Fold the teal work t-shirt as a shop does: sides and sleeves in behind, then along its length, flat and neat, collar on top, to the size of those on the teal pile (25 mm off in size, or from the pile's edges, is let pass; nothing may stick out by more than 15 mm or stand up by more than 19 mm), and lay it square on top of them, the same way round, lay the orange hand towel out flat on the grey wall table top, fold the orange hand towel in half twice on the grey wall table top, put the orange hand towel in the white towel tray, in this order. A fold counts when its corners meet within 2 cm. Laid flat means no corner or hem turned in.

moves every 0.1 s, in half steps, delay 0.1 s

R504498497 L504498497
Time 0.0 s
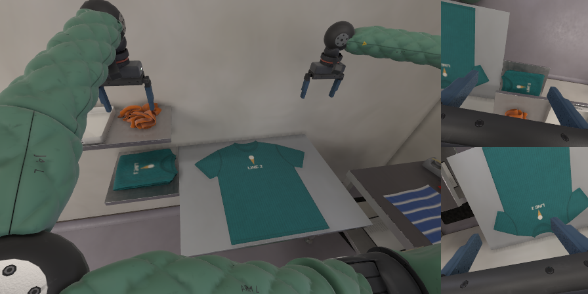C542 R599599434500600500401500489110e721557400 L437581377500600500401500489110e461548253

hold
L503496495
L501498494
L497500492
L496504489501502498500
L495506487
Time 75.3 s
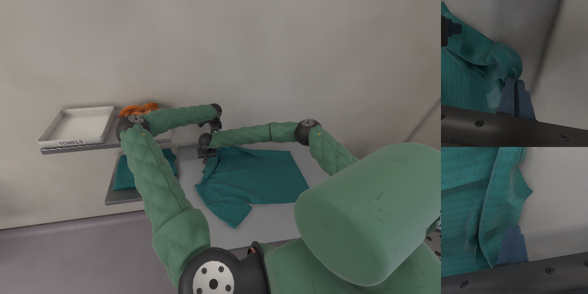C542 R483732469497596527401501485000e600635420 L494705497498598518488482598003e427610387

R507522519519500502500
R505528518515500501500
R505528513509500500500
R502524505
R502518501502500501500
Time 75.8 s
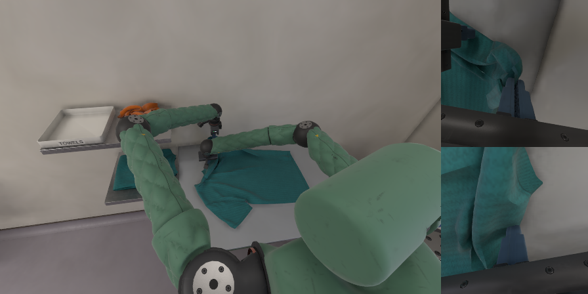C542 R484739473497593537401502485000e599638420 L493706497498598518488482598003e427610387

R503512499
hold
hold
hold
hold
hold
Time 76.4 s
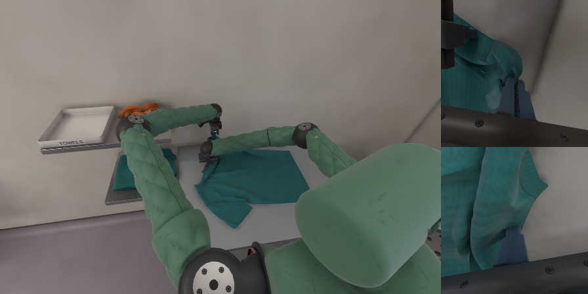C542 R484740473496592538401502485000e598639420 L494706497498598518488482598003e427610387

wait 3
L501496498
R500502500
R496502500
R489502504
R484500506
R477500507
R473500510
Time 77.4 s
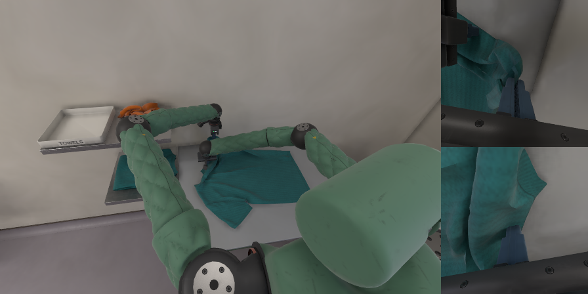C542 R481740475496593538401502485000e594640419 L493706497498598518488482598003e427610387

R471500510
R468500511
R468500511
R468500511
R470500512
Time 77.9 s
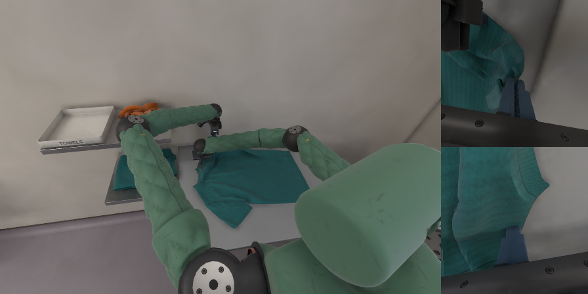C542 R473740478496593538401502485000e585642416 L493705497498598518488482598003e427610387

R468500511
R468500511
R468500511
R473498510
R476498509
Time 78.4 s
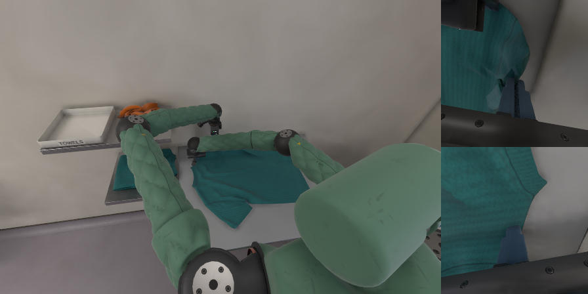C542 R464740483497593538401502485000e575645413 L493706497498598518488482598003e427610387

R481498507
R486498502
R491498500
hold
hold
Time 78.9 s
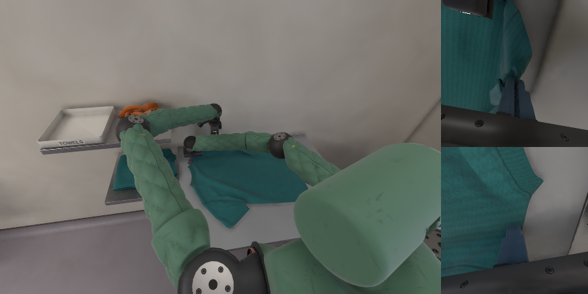C542 R460740484496593538401502485000e571646411 L493706497498598518488482598003e427610387

hold
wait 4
R502488496
R503478493
R504464486
R507454475497500501500
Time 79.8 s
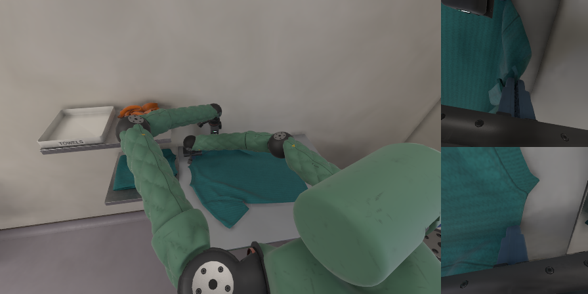C542 R460738484496593538401502485000e572643412 L493706498498598518488482598003e427610387

R512452457493500501500
R518454442489500499500
R524460434487500498500
R524466430489500499500
R527470429490500498500
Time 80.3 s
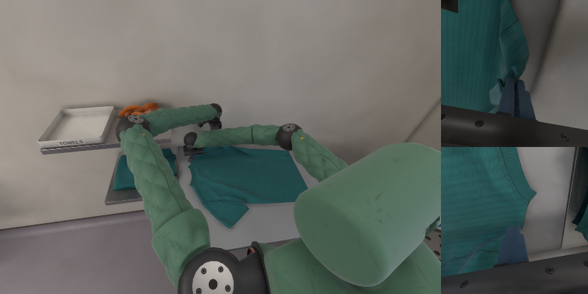C542 R464727471496595531401501485000e583635416 L493705497498598518488482598003e427610387

R525476428490500498500
R526478426490500498500
R527480424489500499500
R525486423489500499500
R526494422489500499500
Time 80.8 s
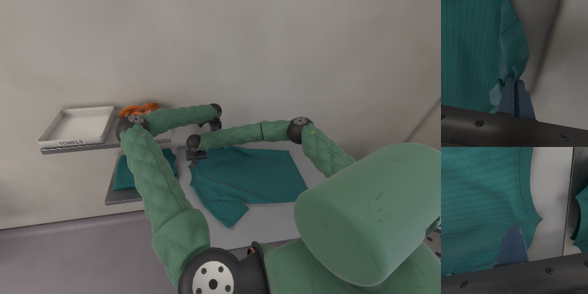C542 R470722452497597524401501485000e593630419 L493705497498598518488482598003e427610387

R526498422489502499500
R526498422487502498500
R524500421488500497500
R524500421490500498500
R524500421489500499500
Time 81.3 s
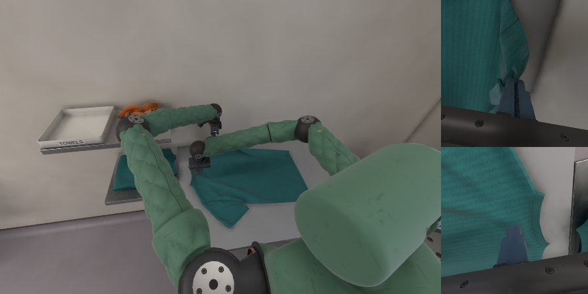C542 R476722432499599515401501485000e599630420 L493706497498598518488482598003e427610387

R524502421487500498500
R522504424487500498500
R522504424489500499500
R521504432489500499500e504512500
R516504443492500498500e503516499
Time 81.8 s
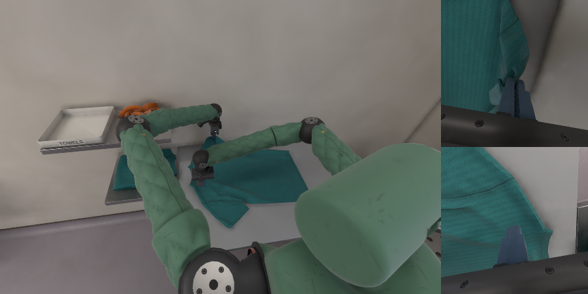C542 R482723413499600505401500485000e603632421 L493706497498598518488482598003e427610387

R512502457494500499500e503518499
R511502468
R507500486498500499500
R503498493498500499500
hold
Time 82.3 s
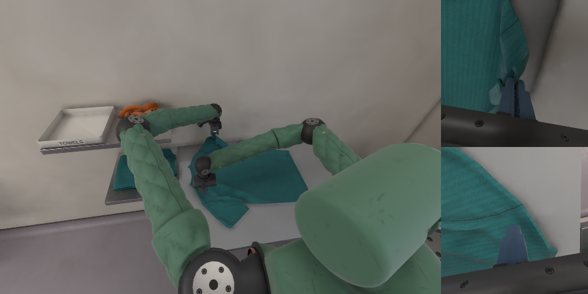C542 R484725405500600501401500485000e604634421 L493706497498598518488482598003e427610387

hold
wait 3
R502502496
R503508495
R502516492
R500522491
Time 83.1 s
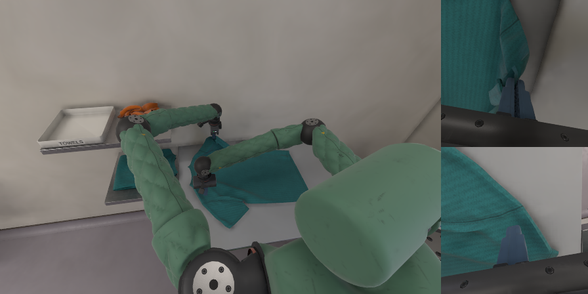C542 R484726404500600501401500485000e603635421 L493705497498598518488482598003e427610387

R501530489
R502534487499498502500
R501536489
R501536489
R502534490
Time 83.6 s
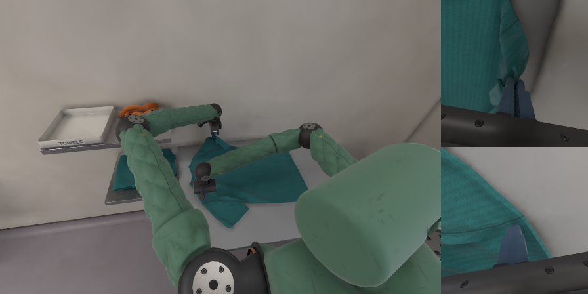C542 R484735402500600500401500484000e602641420 L493706497498598518488482598003e427610387

R503526495500500500500
R502518496
R502512496
hold
R502500496
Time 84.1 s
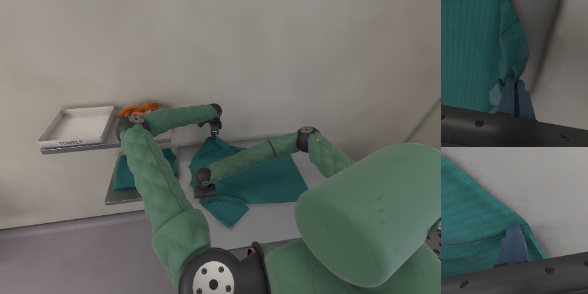C542 R484741401500600500401500484000e601644419 L493705497498598518488482598003e427610387

hold
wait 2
R500500496
R496500494
R492500489
R488500488
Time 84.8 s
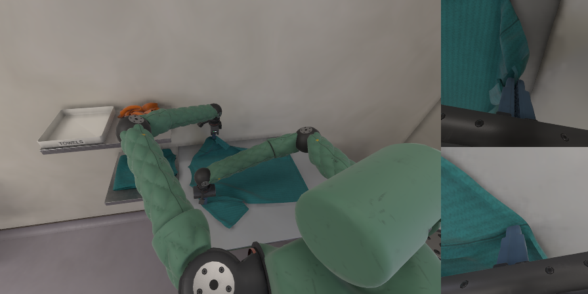C542 R483741400500600500401500484000e600644419 L493706497498598518488482598003e427610387

R484500486
R484500483
R482500483
R481500484
R483500485
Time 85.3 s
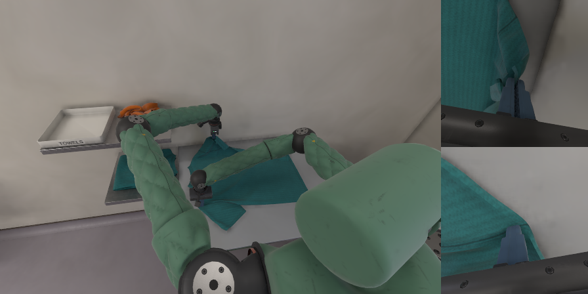C542 R478741397500600500401500484000e595645418 L493706497498598518488482598003e427610387

R486500487
R490500489
R493500492
hold
hold
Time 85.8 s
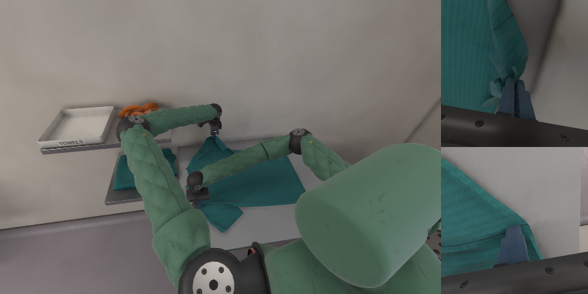C542 R475741395500600500401500484000e592645417 L493706497498598518488482598003e427610387

R502500496
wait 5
R502490496
R502476496
R503458499
R509446500 L502494496497500501500
R526440506500502500500 L502492492496500500500
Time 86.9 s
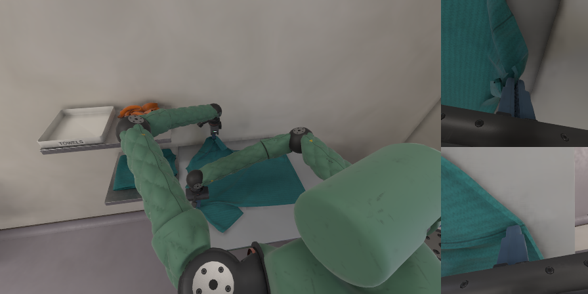C542 R475736395500600500401500484000e594641418 L493706497498598517488483598003e427610387

R548440511500504500500 L501492489494500499500
R562446518 L497492488494500499500
R568452519500502500500 L495490487494500499500
R570460520500502500500 L496490485496498500500
R574464522 L494490484496498500500
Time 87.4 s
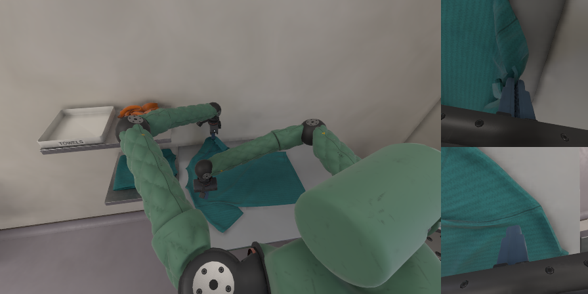C542 R489722399499600500401499487000e610632421 L492704495499599512487488598003e426610386

R577470523498502499500 L495490482496500500500
R577476523498504499500 L497490483494500499500
R578484526500508500500e573486499 L497490483494500499500
R579488530501510498500e574488497 L495492482494500499500e508508506
R579490533501510498500e571496494 L494492480496500500500
